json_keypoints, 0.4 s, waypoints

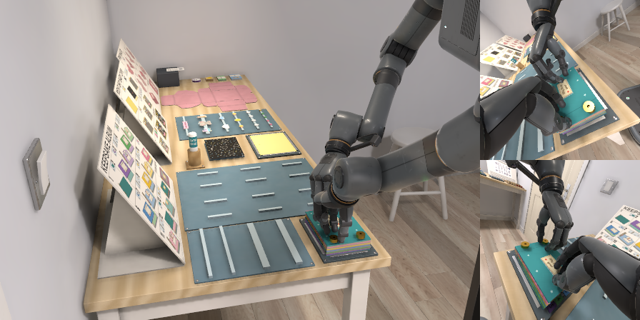R 369 19 52, -8 33 -94, 67 72 19, 10, tips 16 34 123, 25 60 124, 6 60 125, -13 40 67. L 377 121 49, -2 0 -100, -34 94 0, 23, tips 21 -25 124, 25 -64 124, 6 -64 124, -13 -40 66. Base. Camera 515 1028 649, 7 -90 -42, -100 -6 -3
{"right": {"points": [379.3, -20.5, 165.1, 359.1, 7.9, 49.3, 379.2, 29.6, 55.0], "thumb": [16.0, 33.5, 123.1], "index": [24.7, 60.0, 124.4], "middle": [5.6, 60.4, 124.9], "ring": [-13.1, 40.3, 66.5]}, "left": {"points": [378.8, 120.9, 168.7, 369.6, 140.6, 48.8, 384.1, 100.6, 48.7], "thumb": [20.6, -24.8, 124.1], "index": [25.0, -63.9, 124.4], "middle": [5.6, -63.8, 124.0], "ring": [-13.1, -40.1, 66.2]}, "base": [0.0, 0.0, 0.000]}

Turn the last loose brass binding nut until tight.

{"right": {"points": [380.3, -21.0, 162.9, 358.8, 6.3, 46.8, 381.2, 30.2, 53.1], "thumb": [15.8, 30.9, 123.7], "index": [24.6, 60.2, 124.5], "middle": [5.6, 60.3, 124.9], "ring": [-13.3, 40.1, 65.8]}, "left": {"points": [398.1, 148.4, 168.8, 390.6, 166.0, 48.8, 403.6, 130.1, 48.8], "thumb": [16.5, -30.8, 123.5], "index": [25.1, -64.0, 124.7], "middle": [5.6, -64.8, 124.0], "ring": [-13.2, -40.1, 66.3]}, "base": [0.0, 0.0, -0.001]}
